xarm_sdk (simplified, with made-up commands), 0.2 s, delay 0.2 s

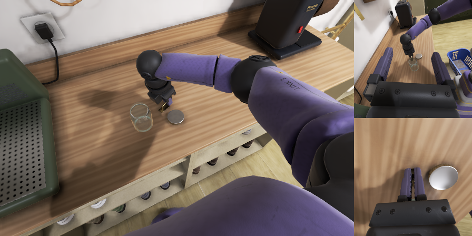R 425 -165 25, 9 -24 -97, -94 -35 0, 5. L 317 140 334, 9 -99 -7, -94 -6 -34, 68. Camera 102 -31 460, 48 -25 -84, -46 -89 0
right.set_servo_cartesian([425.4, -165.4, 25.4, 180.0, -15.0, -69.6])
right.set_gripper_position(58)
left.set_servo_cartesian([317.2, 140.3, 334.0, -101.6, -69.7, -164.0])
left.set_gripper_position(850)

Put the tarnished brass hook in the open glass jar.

right.set_servo_cartesian([427.8, -164.8, 37.6, 180.2, -17.5, -69.1])
right.set_gripper_position(0)
left.set_servo_cartesian([317.3, 140.1, 334.0, -101.6, -69.7, -163.9])
